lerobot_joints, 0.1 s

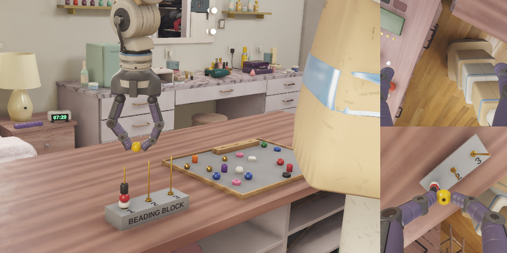R joints 103 5 -119 78 -69 15 -37, 442 -152 157, 3 -8 -100, -94 -34 0, 14, tips 0 -16 146, 0 15 146. L joints 124 24 -123 79 -79 34 -130, 454 282 307, 0 0 -100, 0 -100 0, 126, tips 0 75 146, 0 -74 147. Torso joints 633. Base. Camera 55 604 410, 33 -91 -25, -93 -35 4
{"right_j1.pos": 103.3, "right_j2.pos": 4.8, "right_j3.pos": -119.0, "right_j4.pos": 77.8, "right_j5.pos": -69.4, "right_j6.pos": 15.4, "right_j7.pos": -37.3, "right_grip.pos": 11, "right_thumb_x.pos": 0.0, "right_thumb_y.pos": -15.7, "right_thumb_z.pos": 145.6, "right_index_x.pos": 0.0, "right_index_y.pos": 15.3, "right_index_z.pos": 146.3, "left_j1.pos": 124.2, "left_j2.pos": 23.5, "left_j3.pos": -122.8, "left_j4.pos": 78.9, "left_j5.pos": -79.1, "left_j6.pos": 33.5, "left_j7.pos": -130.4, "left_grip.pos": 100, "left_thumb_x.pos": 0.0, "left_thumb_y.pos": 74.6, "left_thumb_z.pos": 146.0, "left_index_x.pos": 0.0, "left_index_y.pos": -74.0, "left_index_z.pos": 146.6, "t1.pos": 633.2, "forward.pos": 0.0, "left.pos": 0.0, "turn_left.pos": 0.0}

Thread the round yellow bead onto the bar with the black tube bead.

{"right_j1.pos": 102.3, "right_j2.pos": -0.9, "right_j3.pos": -119.4, "right_j4.pos": 71.3, "right_j5.pos": -69.3, "right_j6.pos": 17.3, "right_j7.pos": -38.9, "right_grip.pos": 0, "right_thumb_x.pos": 0.0, "right_thumb_y.pos": -12.1, "right_thumb_z.pos": 143.8, "right_index_x.pos": 0.0, "right_index_y.pos": 8.8, "right_index_z.pos": 143.3, "left_j1.pos": 124.2, "left_j2.pos": 23.5, "left_j3.pos": -122.8, "left_j4.pos": 78.9, "left_j5.pos": -79.1, "left_j6.pos": 33.5, "left_j7.pos": -130.4, "left_grip.pos": 100, "left_thumb_x.pos": 0.0, "left_thumb_y.pos": 74.6, "left_thumb_z.pos": 146.0, "left_index_x.pos": 0.0, "left_index_y.pos": -74.0, "left_index_z.pos": 146.6, "t1.pos": 633.1, "forward.pos": -0.1, "left.pos": 0.0, "turn_left.pos": 0.0}
